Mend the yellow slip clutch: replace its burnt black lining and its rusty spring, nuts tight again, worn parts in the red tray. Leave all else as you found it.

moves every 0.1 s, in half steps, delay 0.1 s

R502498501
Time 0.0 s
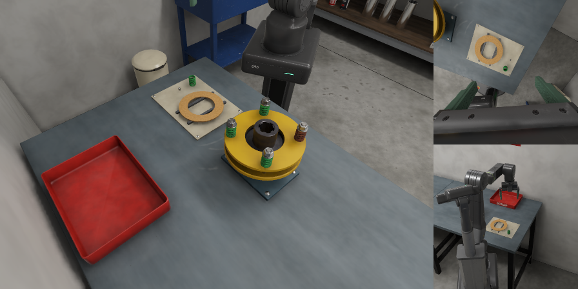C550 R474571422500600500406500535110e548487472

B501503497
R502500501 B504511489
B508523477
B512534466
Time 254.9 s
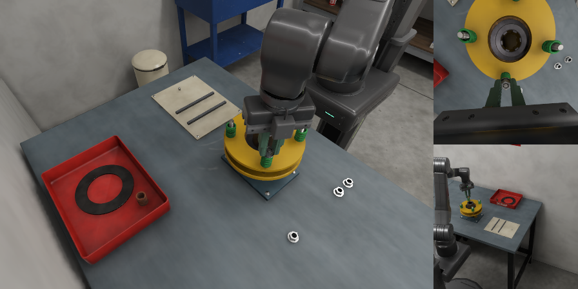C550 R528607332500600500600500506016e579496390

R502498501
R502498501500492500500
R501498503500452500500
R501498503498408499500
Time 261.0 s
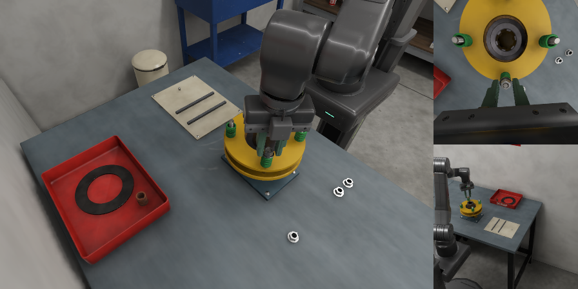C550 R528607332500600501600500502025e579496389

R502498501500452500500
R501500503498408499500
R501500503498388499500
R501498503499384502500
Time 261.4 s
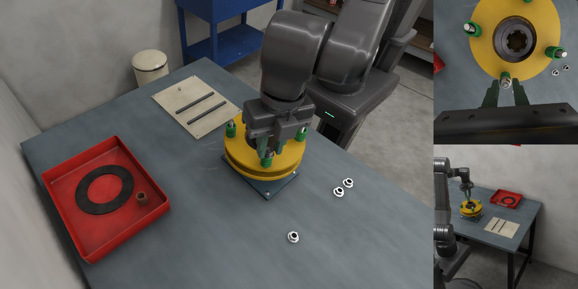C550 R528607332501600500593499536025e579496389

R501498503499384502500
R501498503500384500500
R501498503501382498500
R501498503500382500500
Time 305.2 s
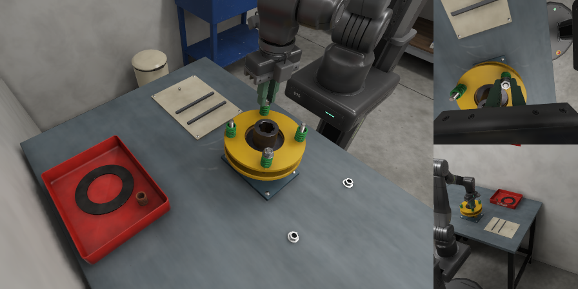C550 R531607370500600500588500548017e586487412

R501500503500502500512
hold
hold
hold
R500496500
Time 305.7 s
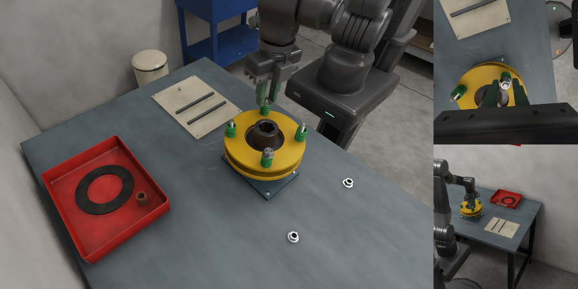C550 R531607370500600500588500547029e586487412

R501478498500498500500
R502462490500492500500
R509460458500472500500
R516470419500450500503
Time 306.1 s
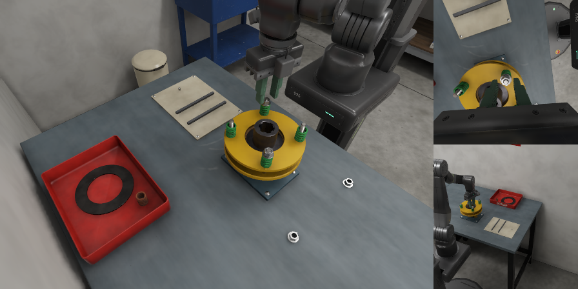C550 R531602368500600500586500551029e589487414

R521488390500434500500
R523504380500428500500
R525520377500426500500
R524530379498424499500
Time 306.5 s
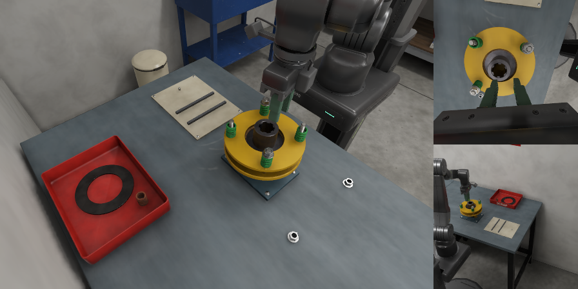C550 R535600348500600501557500582032e587489405

R523544380498424499500
R522554387498424499500
R521570395498424499500
R518582407498426499500
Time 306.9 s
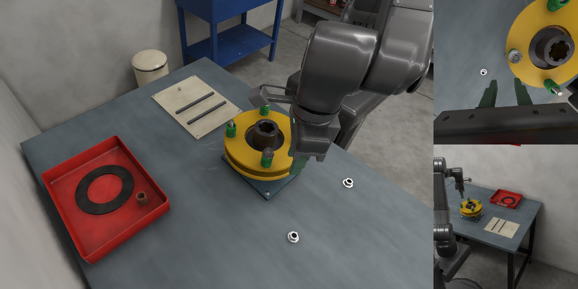C550 R540609322500600501504499600032e583497385

R513596426498428499500
R510600447498430499500
R507586472498444499500
R502560490497464501500
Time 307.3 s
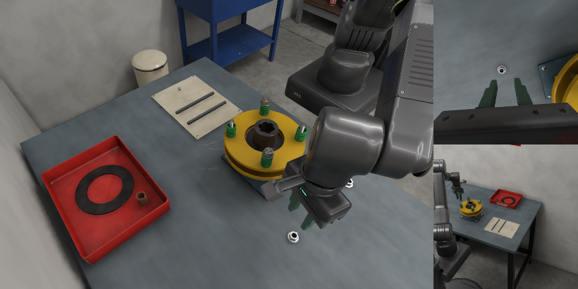C550 R543631304500600501447499585032e580513363

R500530500497482501500
hold
R500498504500500500500
hold
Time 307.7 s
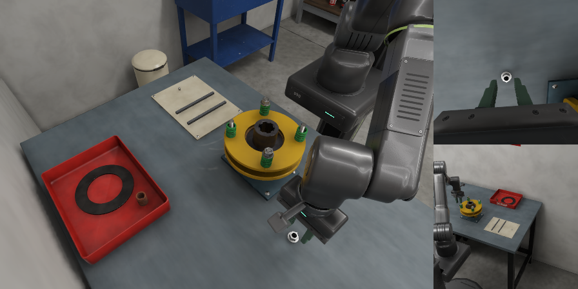C550 R543637303500600500437500578032e579515361

R499502502
R499518502
R498534504
R498536504
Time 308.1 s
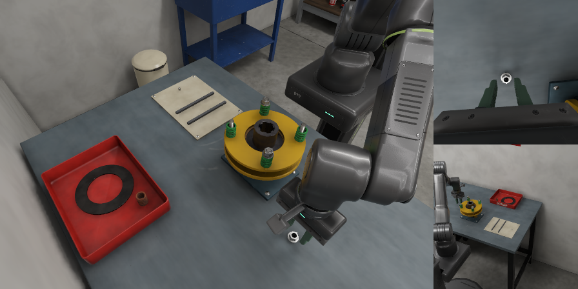C550 R543640303500600500437500578032e579516360

R501526503
R501512503
hold
hold
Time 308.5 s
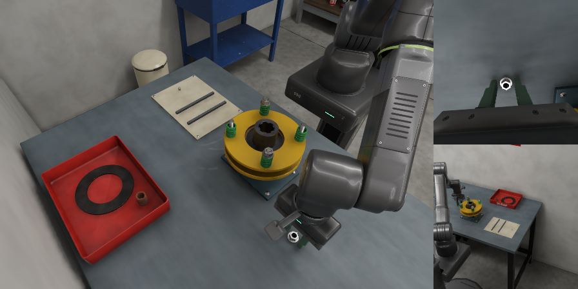C550 R543645303500600500437500578032e578519357

R501498503500500500476
hold
hold
hold
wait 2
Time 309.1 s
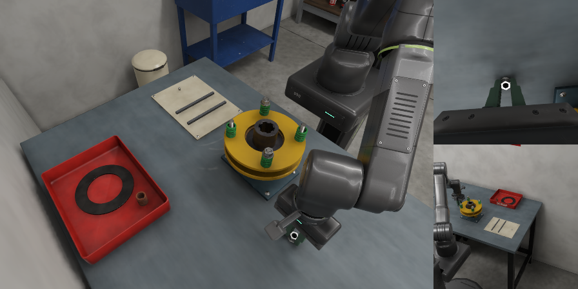C550 R543645303500600500437500578016e578519357

hold
hold
hold
R498498504
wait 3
R500476504500488500500
